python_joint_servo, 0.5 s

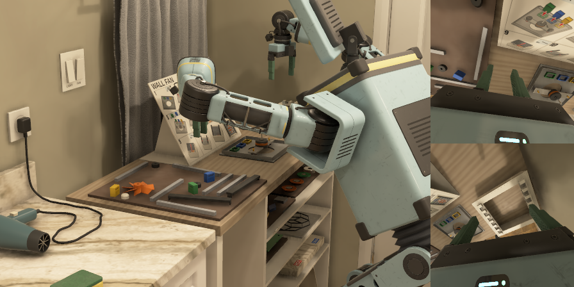R joints 148 26 -102 43 -74 105 -163, 659 -314 214, 0 0 -100, 0 -100 0, 110. L joints 142 45 -96 96 104 -95 68, 541 246 120, -1 -1 -100, 31 -95 1, 39. Torso joints 303. Base. Camera -960 1743 706, 66 -69 -28, -72 -69 0
right.servo_j([2.578, 0.457, -1.778, 0.757, -1.299, 1.829, -2.845])
right.gripper.move(0.110)
left.servo_j([2.481, 0.783, -1.683, 1.669, 1.819, -1.660, 1.195])
left.gripper.move(0.039)
torso.move(0.303)
base.move(0.000, 0.000, 0.000)

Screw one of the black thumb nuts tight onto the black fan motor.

right.servo_j([2.576, 0.457, -1.778, 0.756, -1.299, 1.828, -2.846])
left.servo_j([2.425, 0.873, -1.722, 1.433, 1.737, -1.647, 0.865])
